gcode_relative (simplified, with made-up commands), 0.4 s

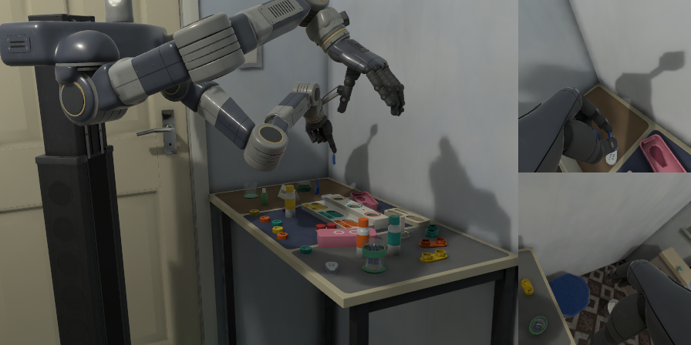R 586 -41 368, 5 7 -100, 95 -30 2, 96, tips 15 -12 123, 21 106 124, 4 106 125, -13 107 122, -28 104 102. L 432 550 172, 36 13 -93, 27 -96 -3, 2, tips 16 -32 125, 17 -54 126, 6 -44 65, -10 -42 58, -22 -41 52. Base. Camera 662 -1127 495, -26 94 -23, 96 26 -4

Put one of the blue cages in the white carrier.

T2 G91 G1 X49.9 Y-77.0 Z-10.1 A-0.1 B0.2 C-11.2 S0.0
T2 M100 (thumb) 0.8 -0.8 -0.9
